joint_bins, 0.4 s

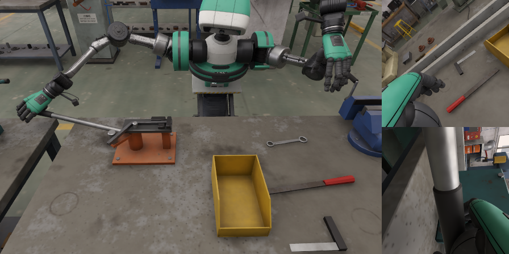R joints 6 113 -39 66 -122 9 -150, 405 -867 56, -7 -71 -70, 96 -22 14, 29, tips 14 21 125, 21 65 125, 4 65 125, -12 65 122, -28 67 109. L joints 105 38 -34 86 57 -115 26, 565 268 327, 1 0 -100, -100 -1 -1, 96, tips 15 12 123, 21 -106 124, 4 -106 125, -13 -107 122, -28 -104 102. Torso joints 161. Camera 1270 -165 707, -77 1 -64, 1 100 0

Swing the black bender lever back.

128 128 128 128 128 128 128 37 128 128 128 128 128 128 128 128 128 128 128 128 128 128 128 128 128 128 128 128 128 128 255 128 128 128 128 128 128 128 128 128 128 128 128 128 128 128 128
